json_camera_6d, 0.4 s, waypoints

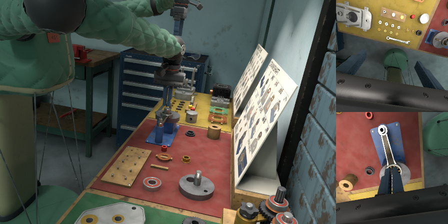R -5 -36 1084, -11 93 34, -97 -18 17, 4. L 47 -367 1331, -11 93 35, -19 32 -93, 110. Base. Camera 475, 11 -93 -35
{"right": {"position": [-0.005, -0.036, 1.084], "rotation": [-0.214, 0.312, -0.926, -0.970, -0.177, 0.165], "gripper": 0.004}, "left": {"position": [0.047, -0.367, 1.331], "rotation": [0.975, 0.167, -0.146, -0.194, 0.323, -0.926], "gripper": 0.110}, "base": [0.000, 0.000, 0.000]}

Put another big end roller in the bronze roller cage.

{"right": {"position": [-0.006, -0.026, 1.088], "rotation": [-0.220, 0.311, -0.924, -0.969, -0.176, 0.172], "gripper": 0.000}, "left": {"position": [0.047, -0.367, 1.332], "rotation": [0.975, 0.166, -0.147, -0.195, 0.323, -0.926], "gripper": 0.110}, "base": [0.000, 0.001, -0.001]}
